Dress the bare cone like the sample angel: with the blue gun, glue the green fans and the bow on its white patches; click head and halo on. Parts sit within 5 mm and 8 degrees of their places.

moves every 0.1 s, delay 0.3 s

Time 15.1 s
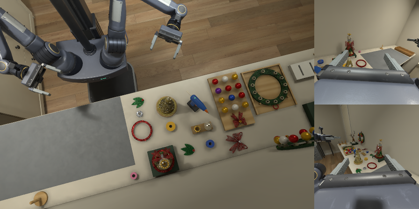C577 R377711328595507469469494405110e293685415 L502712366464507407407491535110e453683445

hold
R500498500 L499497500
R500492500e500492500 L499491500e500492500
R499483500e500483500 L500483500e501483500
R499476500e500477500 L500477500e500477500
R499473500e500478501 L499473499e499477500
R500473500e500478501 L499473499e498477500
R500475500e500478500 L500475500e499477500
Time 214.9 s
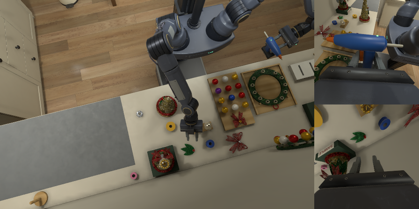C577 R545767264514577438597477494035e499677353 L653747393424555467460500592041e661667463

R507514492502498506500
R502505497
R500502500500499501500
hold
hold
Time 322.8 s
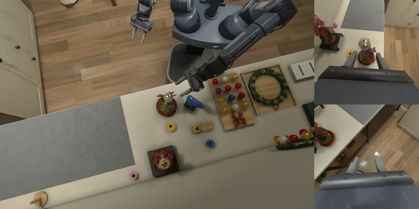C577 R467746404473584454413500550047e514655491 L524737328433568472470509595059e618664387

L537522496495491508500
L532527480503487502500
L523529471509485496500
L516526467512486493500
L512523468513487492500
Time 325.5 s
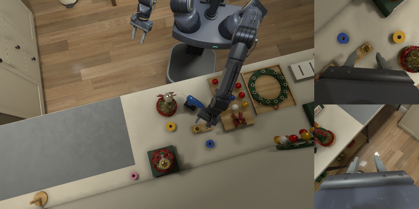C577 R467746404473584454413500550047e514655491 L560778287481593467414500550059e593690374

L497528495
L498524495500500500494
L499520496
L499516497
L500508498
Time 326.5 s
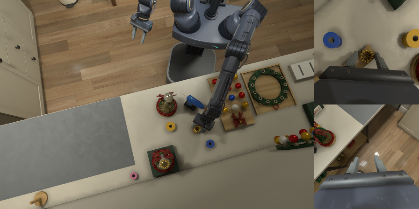C577 R467746404473584454413500550047e514655491 L557798282481593468413500550047e590708367

L501499501500500501494
L501499501
hold
hold
L501487500
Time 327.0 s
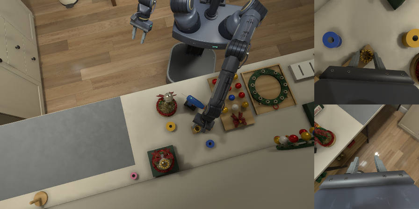C577 R467746404473584454413500550047e514655491 L557798283481593467413500550041e590707368

L500474501500501500500
L495459506501503503500
L489453514502505506500
L480451521503508510500
L473453528504510513500
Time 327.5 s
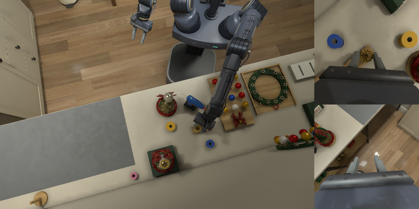C577 R467746404473584454413500550047e514655491 L557792283480592468414499551041e591704368

L472455531505512513500
L472455531504512511500
L473456531502512507500
L474457532500512503500
L475458532498512499500
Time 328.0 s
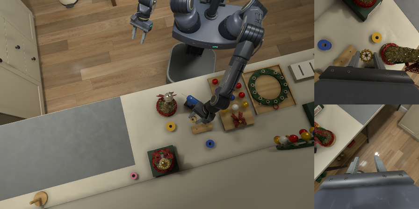C577 R467746404473584454413500550047e514655491 L545767295458588478425481564041e598687374

L475457533496513495500
L477459532494512492500
L478459532494512490500
L480462530494511490500
L482465527494511491500
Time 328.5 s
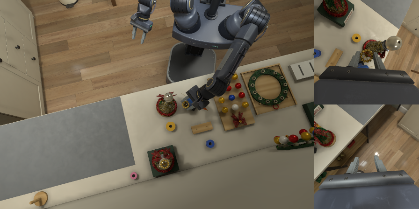C577 R467746404473584454413500550047e514655491 L531745311455588485441483579041e598675383

L487474520496508494500
L492483513497505496500
L497492506
hold
hold
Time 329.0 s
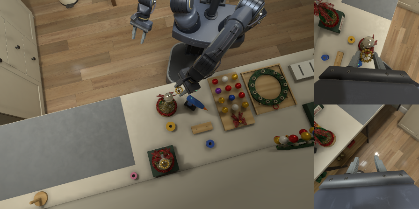C577 R467746404473584454413500550047e514655491 L521729324465592484455499589041e591669395

hold
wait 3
L492503496
L481506491
L474510488
L475511488500501500500
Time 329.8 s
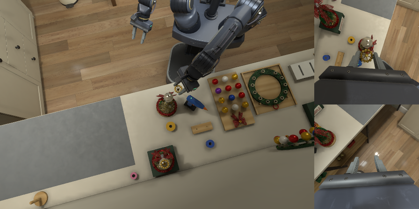C577 R467746404473584454413500550047e514655491 L521727325466593483456500590041e590669396

L484512493
L494511498500500501500
L500509501
L501508501
L501508501
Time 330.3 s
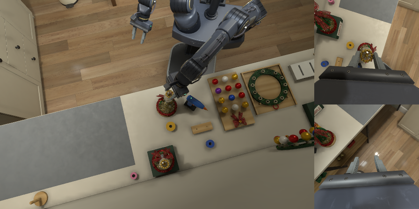C577 R467746404473584454413500550047e514655491 L510733320467593484456500590041e581683388

L501508501
L502507502
hold
hold
L501509501
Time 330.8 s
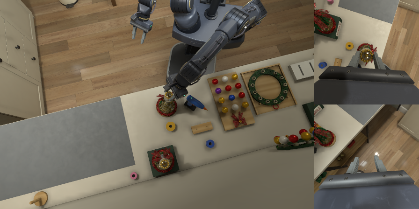C577 R467745404473584453413500550047e514655491 L509736320466592483456500590041e581682389

L501511501
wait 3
L501513501
L501515501
hold
hold
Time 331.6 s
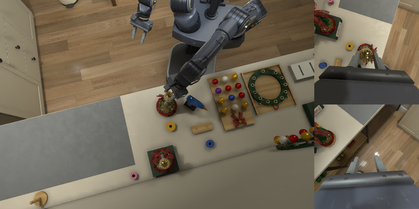C577 R467746404473584453413500550047e514655491 L509736320465592483456500590041e581682389

hold
L501510501
L501506501502500498514
L501502501
L501500501
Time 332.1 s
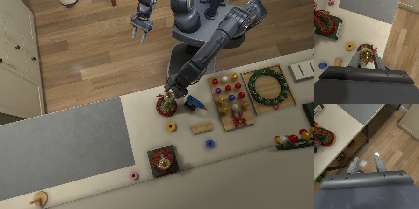C577 R467745405473584453413500550047e514655491 L509737320465592482456500590041e581682389

L502499502
hold
hold
hold
hold
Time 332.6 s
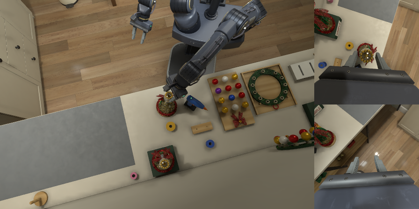C577 R467746404473584454413500550047e514655491 L509737320466593484456500590055e581683388

L501499500
hold
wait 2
L504491503
L507480504
L511467506
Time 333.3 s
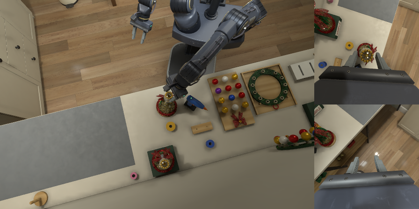C577 R467745404473584454413500550047e514655491 L509737320466593484456500590055e581683388

L515461508
L521458510
L525459512
L526463513
L523468512
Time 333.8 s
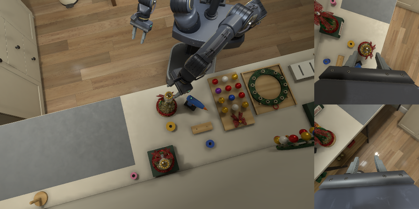C577 R467746404473584454413500550047e514655491 L514723322466593484456500590055e584678391

L517478509
L511487505
L506494503
hold
hold
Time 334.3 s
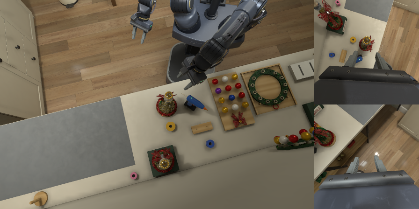C577 R467746404473584454413500550047e514655491 L525707327466593484456500590055e593667396

hold
hold
hold
hold
hold
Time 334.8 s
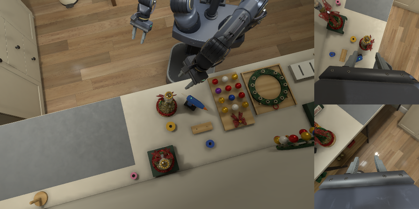C577 R467746404473584454413500550047e514655491 L525706327466593484456500590055e593666397

hold
hold
hold
hold
hold
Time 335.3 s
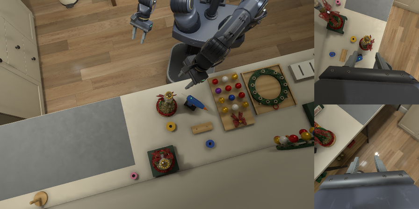C577 R467746404473584454413500550047e514655491 L525706327466593484456500590055e593666397

done
